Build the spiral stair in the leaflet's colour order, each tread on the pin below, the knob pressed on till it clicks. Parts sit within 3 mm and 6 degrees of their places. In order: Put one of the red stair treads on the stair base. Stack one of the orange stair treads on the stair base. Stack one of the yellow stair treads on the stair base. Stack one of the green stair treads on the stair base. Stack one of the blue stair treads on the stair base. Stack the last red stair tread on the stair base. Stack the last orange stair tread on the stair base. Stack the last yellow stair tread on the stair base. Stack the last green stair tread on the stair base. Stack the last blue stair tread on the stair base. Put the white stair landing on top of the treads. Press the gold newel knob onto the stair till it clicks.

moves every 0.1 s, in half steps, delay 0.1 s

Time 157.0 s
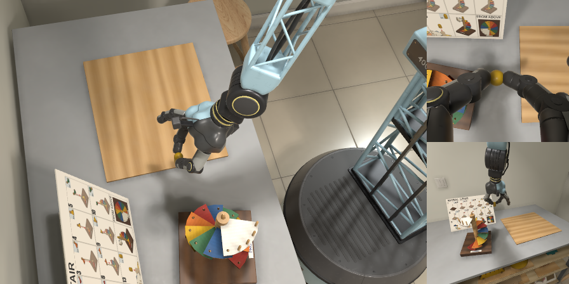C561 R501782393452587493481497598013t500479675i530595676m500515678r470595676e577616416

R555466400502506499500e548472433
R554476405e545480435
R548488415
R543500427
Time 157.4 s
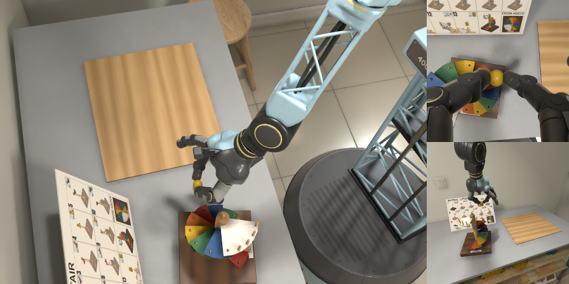C561 R511777376452587495484496599013t500479675i530595676m500515678r470595676e584612406

R533508444
R524510460
R515506476
R508502489
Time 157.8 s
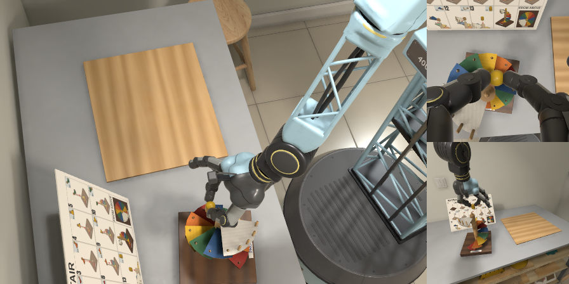C561 R517778364452587496484496599013t500479675i530595676m500515678r470595676e588612396

hold
R500500500
hold
R510502501
R525502500
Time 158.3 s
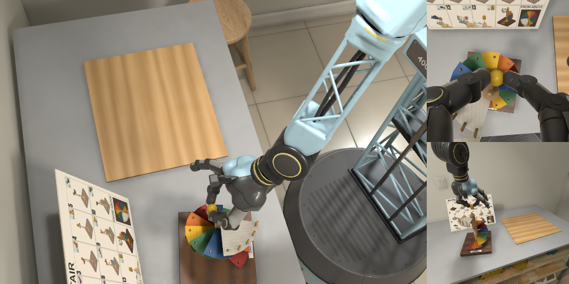C561 R517778364452587495484496599013t500479675i530595676m500515678r470595676e588612395

R534502500
R531502499
R522506499
R510512501
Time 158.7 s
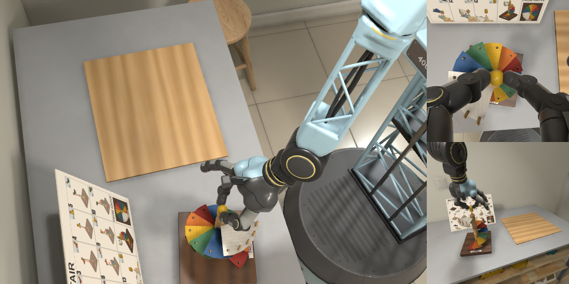C561 R524779364452587495484496599013t500479675i530595676m500515678r470595676e588612397

R503516501
R500516500
R500510500
R500504500
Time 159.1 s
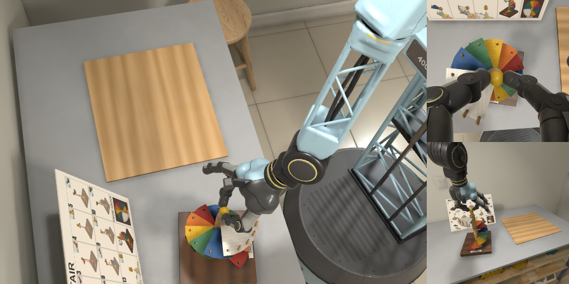C561 R524782364452587495484496599013t500479675i530595676m500515678r470595676e586614397

hold
hold
R500506500
R500510500
